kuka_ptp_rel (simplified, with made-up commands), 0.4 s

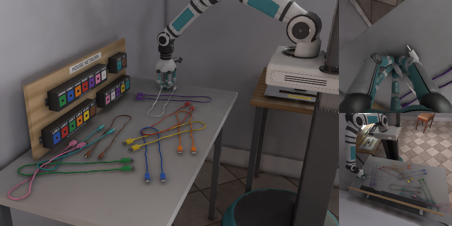R joints 10 61 76 -5 42 -103, 688 -123 15, 1 -6 -100, -11 99 -6, 20, tips 0 -18 146, 12 -3 147, 10 14 146, -11 14 146, -13 -4 147. Torso joints 731. Base. Camera 48 1621 707, 30 -86 -41, -94 -34 3

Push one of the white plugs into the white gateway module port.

PTP_REL {A1 -7.33, A2 -0.80, A3 4.12, A4 -28.52, A5 -0.67, A6 29.37}
GRIP(23.5)
SET_thumb({thumb_x 0.0, thumb_y -5.2, thumb_z 1.8})
SET_index({index_x 15.2, index_y -5.4, index_z 3.2})
SET_middle({middle_x 6.0, middle_y 7.8, middle_z 3.7})
SET_ring({ring_x -5.5, ring_y 6.5, ring_z 3.8})
SET_little({little_x -13.6, little_y -4.1, little_z 3.5})
